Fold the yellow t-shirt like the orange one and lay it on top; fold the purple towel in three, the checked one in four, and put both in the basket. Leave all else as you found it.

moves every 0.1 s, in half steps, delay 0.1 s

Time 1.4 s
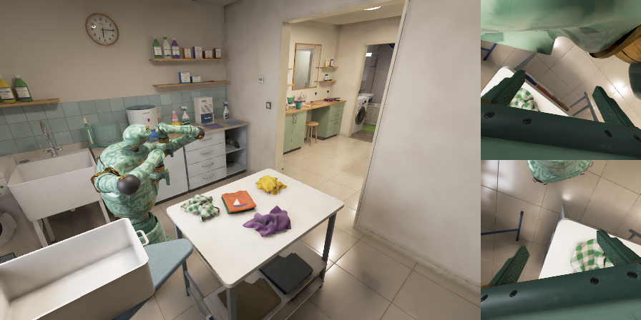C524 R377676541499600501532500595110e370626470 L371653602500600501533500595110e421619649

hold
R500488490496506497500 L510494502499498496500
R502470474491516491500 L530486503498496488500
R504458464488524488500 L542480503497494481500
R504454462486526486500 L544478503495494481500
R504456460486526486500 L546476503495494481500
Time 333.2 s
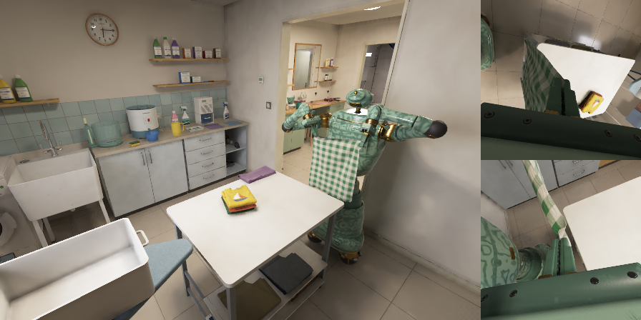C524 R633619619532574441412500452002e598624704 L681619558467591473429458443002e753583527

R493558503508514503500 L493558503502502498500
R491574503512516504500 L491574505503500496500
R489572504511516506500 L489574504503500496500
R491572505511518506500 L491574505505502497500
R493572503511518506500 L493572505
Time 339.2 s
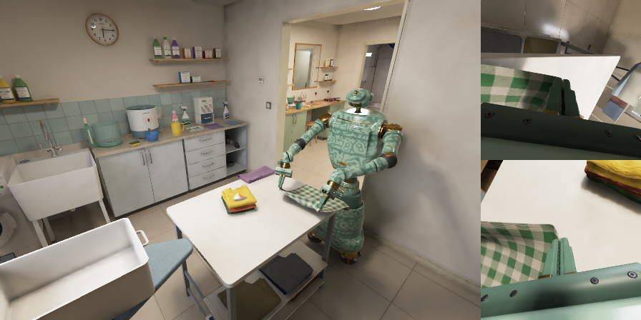C524 R563690567469573439411500545002e616650663 L611690507446573458442432455002e709631538

R480470487500500502500 L482468485500500502500
R476462482498500502500 L476460482
R478462482 L478464482498500502500
R486460488 L485462490
R493458495 L495458495
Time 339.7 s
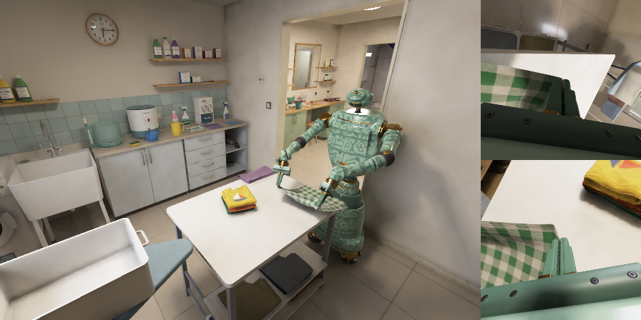C524 R558684564469572438411500545002e615644658 L606684503445573458443431455002e705628539

R498458500 L498458498
R498458500 L498458498
R498460500 L498460498
R498462498 L500462498
R500474500 L500474498
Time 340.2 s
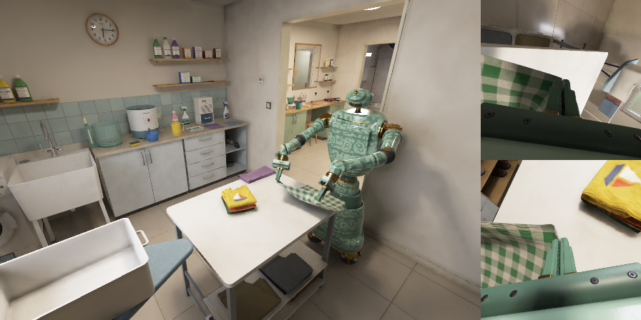C524 R557673563469572438411500545002e613639657 L605674502445572458443431456002e705624538

hold
L500498502
hold
hold
hold
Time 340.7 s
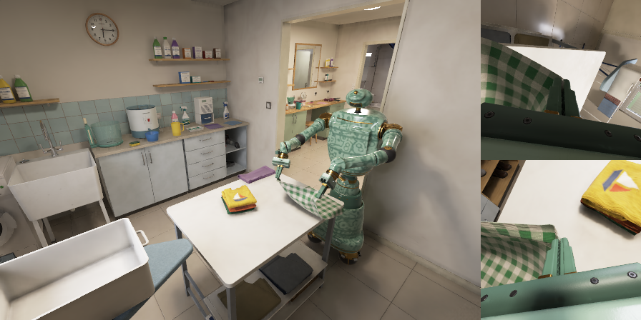C524 R557670563469572438411500545002e613638657 L605670502445572458443431456002e705622538

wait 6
R498488500 L500500502
R496478501500498502500 L499500504
R496472501500496500500 L499500506
R494474501500496500500 L499500506
R494472501 L499500506e498494500
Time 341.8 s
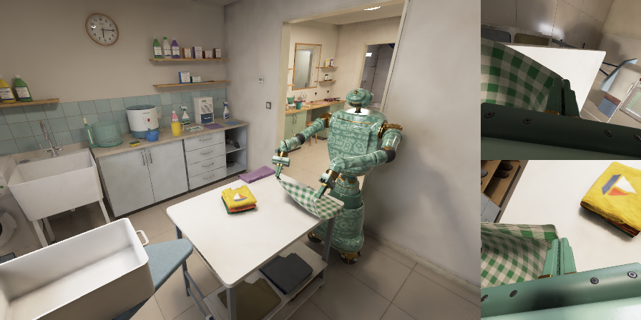C524 R556668562469572438410500544002e612636657 L604671502445572458443431456002e705622538

R496472501500498500500 L499500506
R496472501500496500500 L499498506
R496474501 L499500506
R498482500
hold
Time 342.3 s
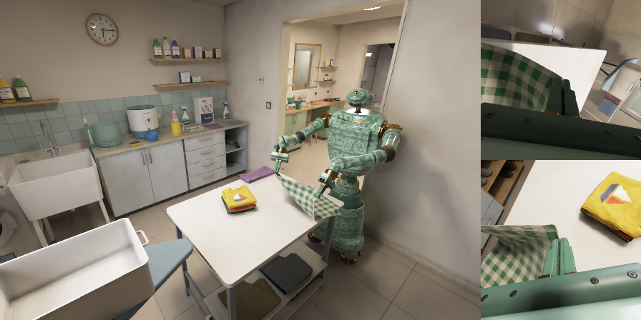C524 R555660563472572437409500541002e611632656 L604671504445572458443431456002e704622538

R500498500
hold
hold
hold
R502494502 L502492500
R508476511 L507468507
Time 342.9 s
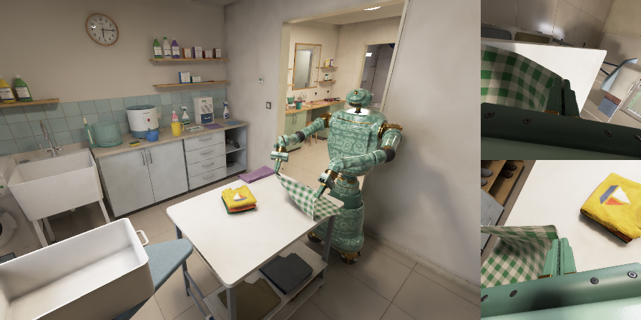C524 R554660562472572437409500541002e611632655 L604671504445572458443431456002e704622538

R517458519502500498500 L512442514
R520446525 L518430517502500498500
R523444524502500498500 L518428517
R521446523504500499500 L516430517503500496500
R522446526504500499500 L518428517503500496500
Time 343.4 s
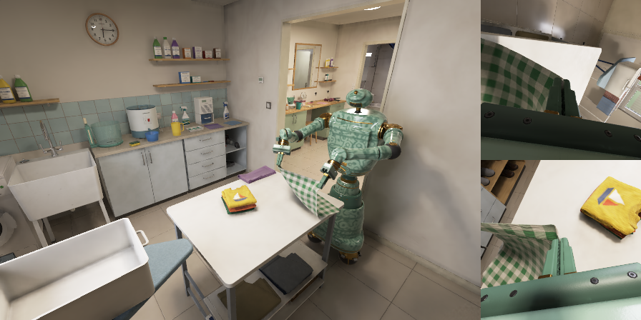C524 R559648567472573438409500541002e608632660 L607656508446573458443432455002e708616535

R532442531504498499500 L530430525503500496500e523456485
R545440537502494498500 L543430535503500496500
R550440540502494498500 L550432540505500495500
R550440540505494497500 L550432540505500495500
R550440540505494497500 L551432538505500495500
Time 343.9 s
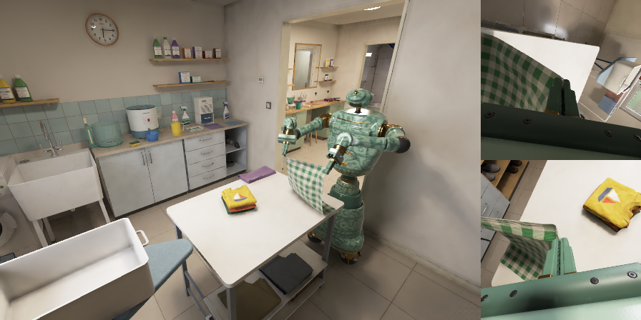C524 R568635575474575439407499538002e605630666 L615640514448576460440435453002e715605531

R550442540504492499500 L553434539505500493500
R552448541502492498500 L552442541505500493500
R552456543502492498500 L552452543505500495500
R552462543504490499500 L552460541505500495500
R552462541504490499500 L552462541505500493500
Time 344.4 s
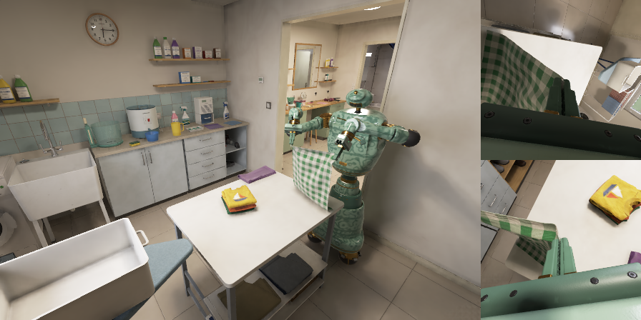C524 R582620586479576439405499531002e601625673 L630624526452580463437440451002e723595529

R552462541505490497500 L552462541505500493500
R552462543503490496500 L552460543505500493500e528456504
R552462543502490498500e490472527 L552460543507498493500
R554462543502490498500e492470525 L554462543507498493500
R556472545504488499500 L558472544505500493500
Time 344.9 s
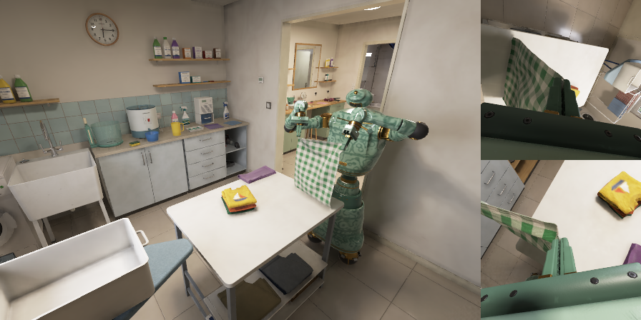C524 R596611597485578439403499523002e598618681 L644614536457584467434445448002e731586529

R559480548504488499500 L560480546505500493500
R563484550504486499500 L561486550507500493500
R563486548505486497500 L561486550507500493500
R563486548505486497500 L561488548506500491500
R563486548504488499500 L563488550507500491500
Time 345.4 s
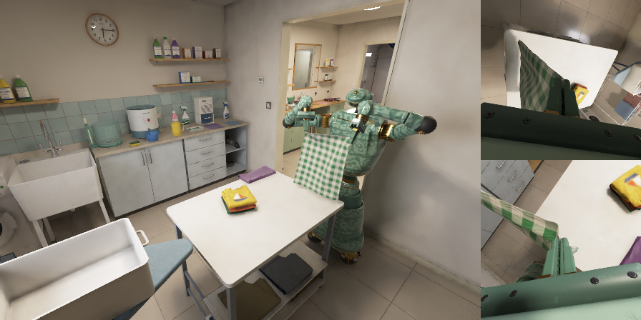C524 R611606609492580441401499512002e596611690 L659609548461587470431451446002e740578530

R563484550504488499500 L563486550507500493500
R559488548504488499500 L559490548507500493500
R543510533504488499500 L541512535505500493500
R525536520504490499500e500524510 L523536520505500493500
R515548510505490497500e499540506 L513550510505500495500
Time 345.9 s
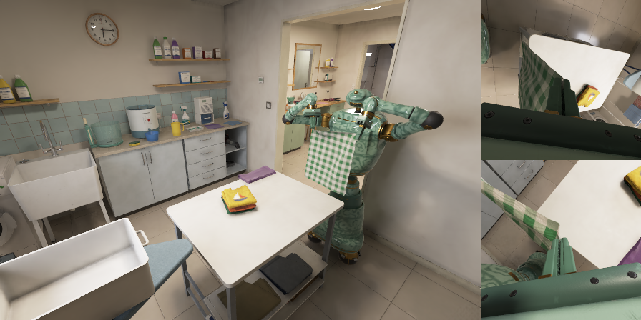C524 R625606620498582443400499502002e596606698 L673609559466591474429458444002e747573532

R513550510504490499500 L513550510505500497500
R517548511504492501500 L514550512503500496500
R514550512504492501500 L514550512503500496500
R507564507504494499500 L509564507
R502572500504498499500 L502572500
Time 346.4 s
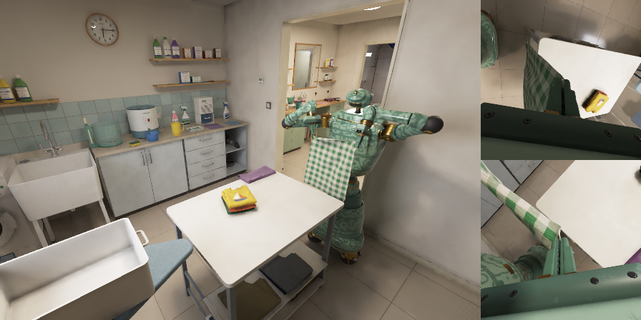C524 R628619623503584446400500495002e596616700 L676622562470592477427462443002e748578530

R500550500504500501500 L498550500
hold
R502500502
hold
R500502500 L500502500
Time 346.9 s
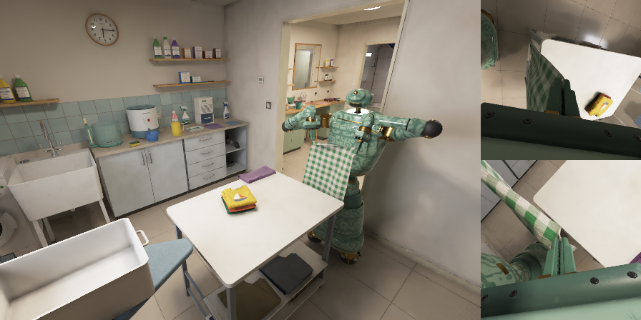C524 R628628623503585447400500495002e597623702 L676631562470593477427462443002e746583528

R498528500 L498528498
R498560500504500501500e511554508 L498562500
R498582498 L498582500
R498586498506500501500 L498584498
R498586500506500501500 L498584498
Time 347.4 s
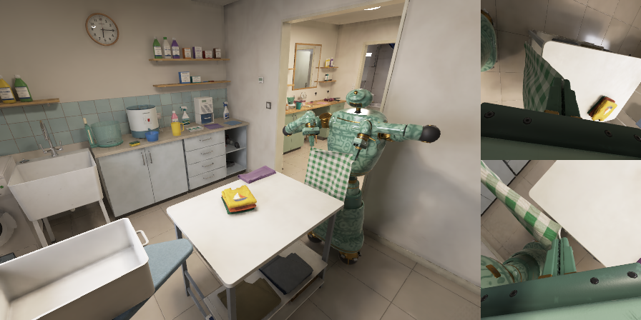C524 R627638622503586449400500495002e600632703 L675641561470593477427462443002e744589526

R500586500506500501500 L500586500
R500586500504500501500e534568513 L500586500
R498584498504500501500e538568514 L498584498
R493578495e539560512 L493576495
R485570490502502500500e535552508 L487568492498500502500
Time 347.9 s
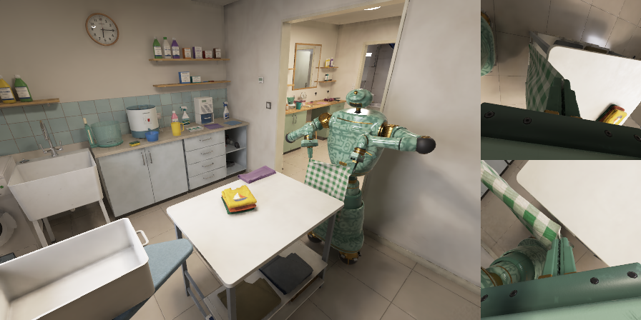C524 R627663621503588453400500495002e608649707 L675666561470593477427462443002e742603523

R480566487502504500500 L485564490497500504500
R480564485500506502500 L484562487497500506500
R482564485500506502500 L486562488497500506500
R482562485 L486560488497500506500
R475552482498504500500 L480550485497500506500
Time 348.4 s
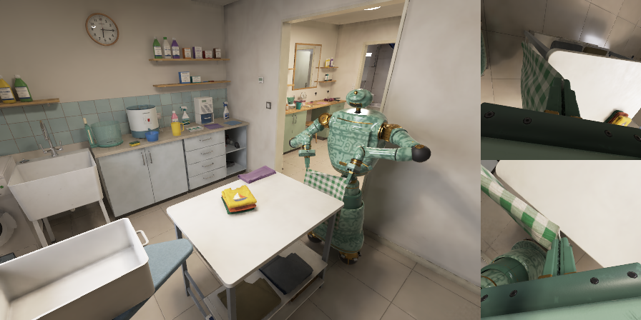C524 R622679618501588453400500498002e617661708 L671681558468591475428459444002e739615524

R467538477496506501500e524526488 L473534480495500505500
R466530472496508501500e519522481 L469524477495502505500
R466528472496508501500e515516480 L470522475495500507500
R466528472498506502500e511512480 L470522475495500507500
R464526472496506499500e510510477 L469522477495500507500
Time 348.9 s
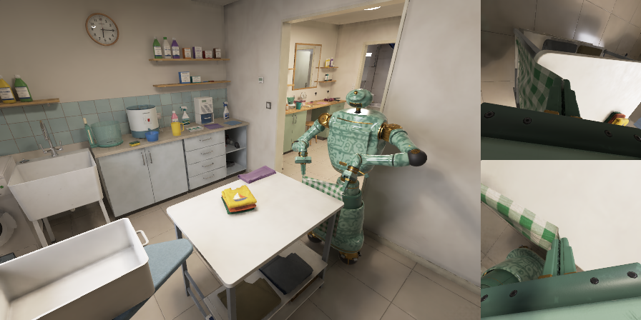C524 R613690611498587451400500504002e622667705 L663692552463588471431453445002e737622525

R459518467496508501500e506508473 L464516472495500505500
R455508465493510503500 L457506465495500505500
R454502460493510503500 L451500462495500505500
R452500460494512501500 L451500462497500506500
R452498460494512501500 L451500462497500506500
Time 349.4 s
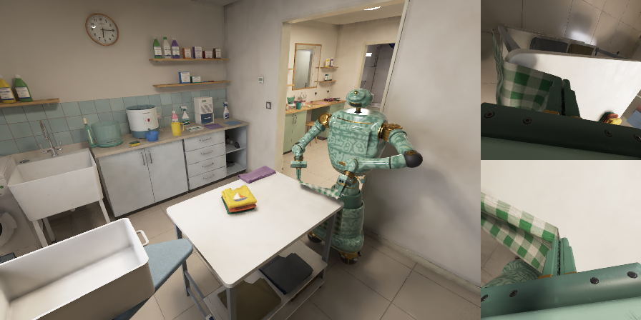C524 R602694602493585448401500512002e623669698 L652695543459585468433448447002e733625526

R451500462493512503500 L453500462495500505500
R451500462493510503500e500498462 L453498462495500505500
R451500462493510503500 L451498464495500505500
R451500462494512501500 L451498462495500507500
R449500462493512503500 L451500462
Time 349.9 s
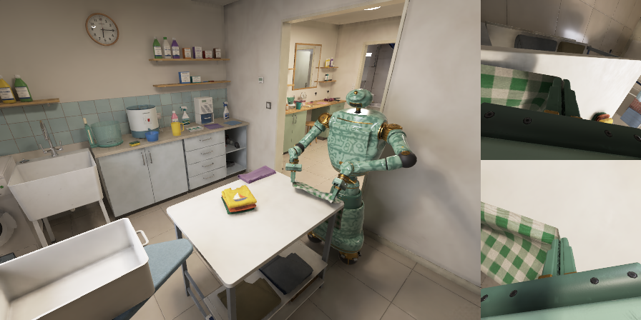C524 R590695593488583445402499520002e622667687 L641695534456583465435444449002e727626528

R451500462493512503500 L453500462497500506500e472498510
R453500462493512503500 L453500462495500505500
R451498462493512503500 L453498462495500505500
R451500462493510503500 L453500464497500506500
R451500462494510501500 L453500462497500506500
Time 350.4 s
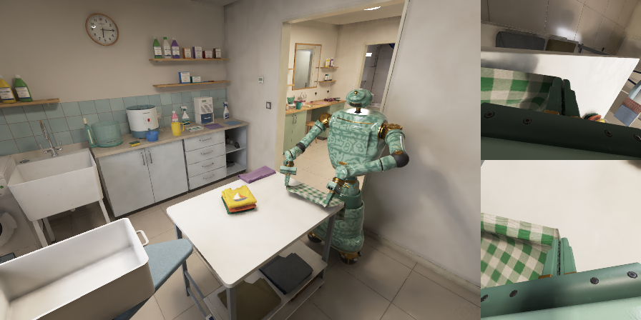C524 R576696581480579442405499531002e621663677 L626696523452579462438439451002e719626531

R453500462494512501500 L453500464495500505500
R468498475 L468498475495500505500
R487498490498504502500
hold
R502498502
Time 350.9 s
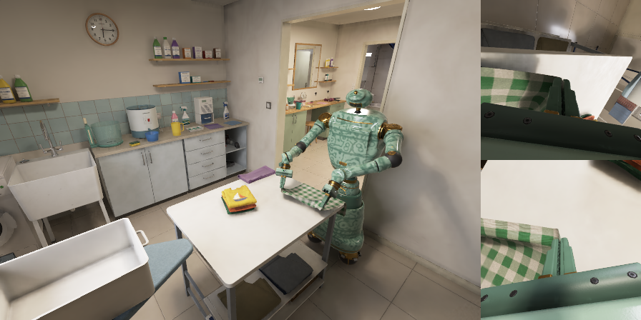C524 R568696575476577440407500537002e619658668 L618696517449576460440436453002e713628534

hold
hold
hold
hold
hold
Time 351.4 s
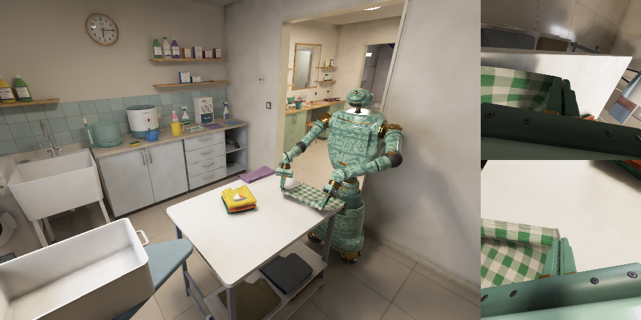C524 R568696575476577440407500537002e619658668 L618696517449576460440436453002e713628534

hold
hold
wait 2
R487492490498504502500 L491492493500500502500
R473484478496508501500 L480484483497500504500
R466478470495508503500 L475480478
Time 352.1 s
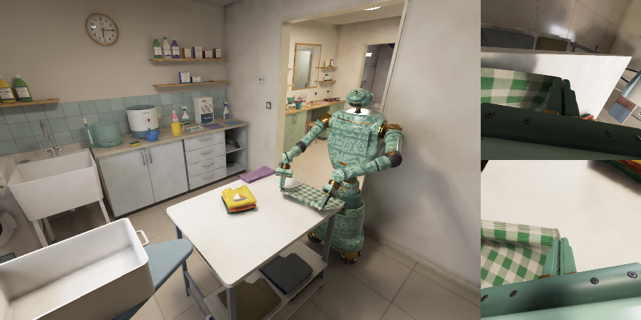C524 R566695574475576440408500538002e619657667 L617695516449576460440435453002e713628535

R468478471495508503500 L475480478495500503500
R468480473495508503500 L475478478495500505500
R471480475495508503500e489456470 L476480482
R480486485498506502500e488468484 L486486488
Re495486495 L495494495500500502500
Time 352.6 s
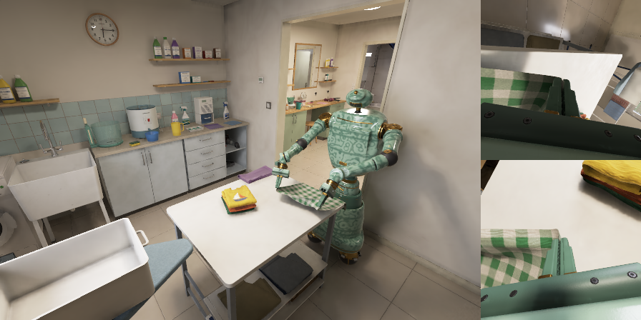C524 R558690566469573439410500545002e618648658 L611691510446574458442432455002e708627537

hold
hold
L502498502
B502501500
B505501500
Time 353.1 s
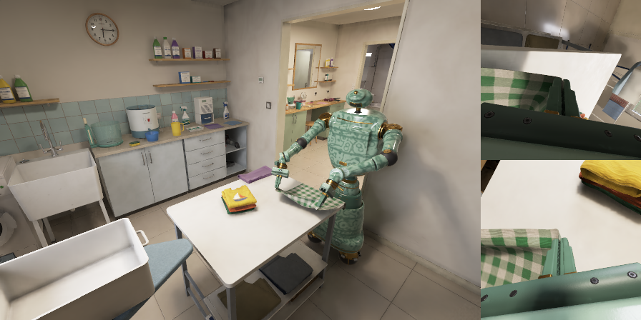C524 R557690566469573439411500545002e617646657 L610690510446573458443432455002e708627537

B509500500
B513499500
B516500500
B518500500
B520500500
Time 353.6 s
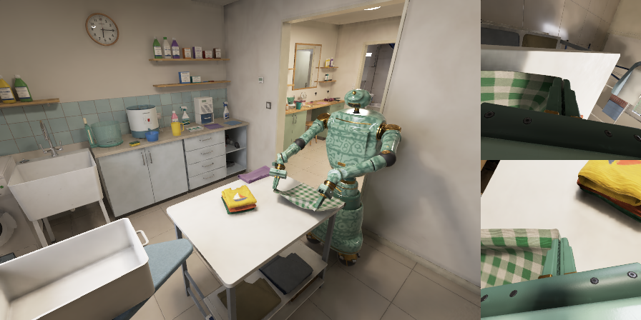C524 R553690563469573439411500545002e613646654 L606690507446573458443432455002e704627534

B520500500
B519500499
B517500499
B514500500
B510500500
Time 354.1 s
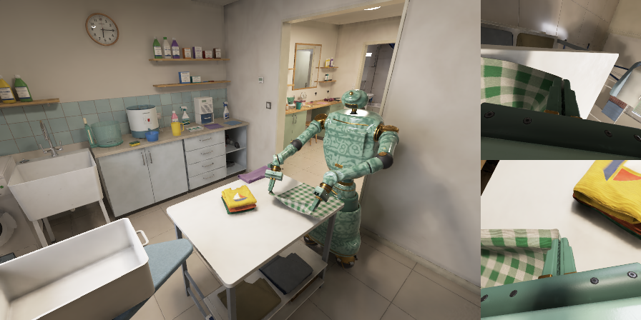C524 R545690556469573439411500545002e605646648 L598690500446573458443432455002e696627528

B506500500
hold
hold
hold
hold
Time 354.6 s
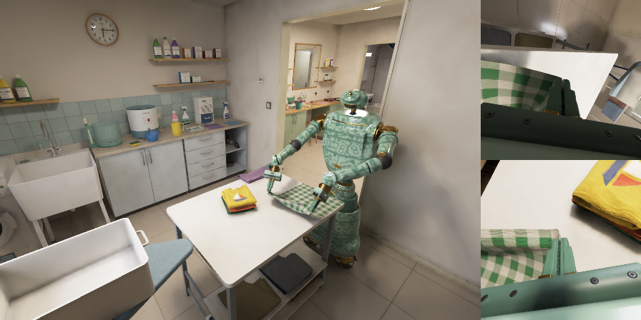C524 R543690555469573439411500545002e603646646 L596690499446573458443432455002e694627526

hold
R509484507502496500500 L509486506
R520468513506492501500 L519472511
R524460516508488501500 L522464514500500498500
R524460516508488501500 L522464514
R522462516506488501500 L522466514500498498500
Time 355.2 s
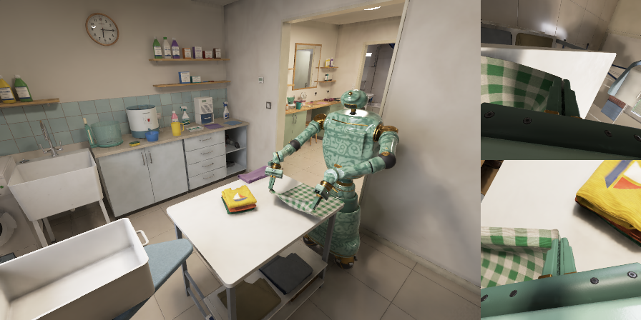C524 R546686557471575440409498542002e601647650 L598687501446573458443432455002e697624523

R524464516506488501500 L522468516
R527466520508488501500 L525470518500500498500
R533470523508488501500 L529476521502500498500
R534476526508488501500 L531478521502500498500
R534478526510486502500 L531478521
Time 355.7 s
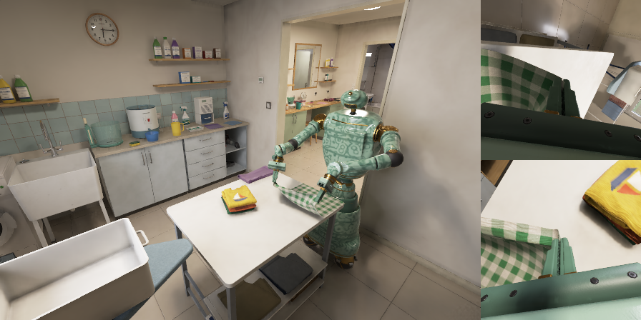C524 R553676562477578442405494530002e599648655 L605678505448575459441433454002e703620519

R534476526510486502500 L529478523502500498500
R534474526508488501500 L529480523
R534474526508488501500 L531478523503500496500e520478491
R536476526510486500500 L531478523
R540482531512482502500 L534484526
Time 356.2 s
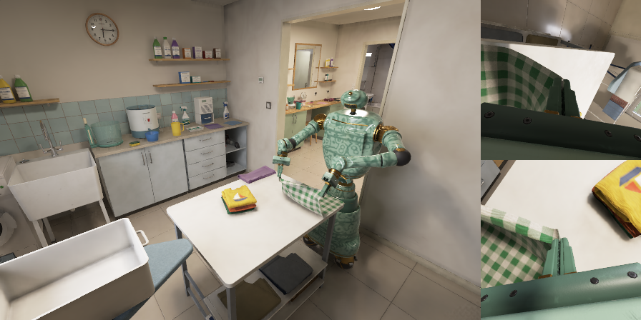C524 R561671568481582445402491520002e597648661 L612674510448576460441435453002e709616516

R545488535514478502500 L540492529502500498500
R551492538514478502500 L542494531503500496500
R551492538516478501500 L541492533
R551492538516476501500 L541492533503500496500
R551492538516476502500 L542494531
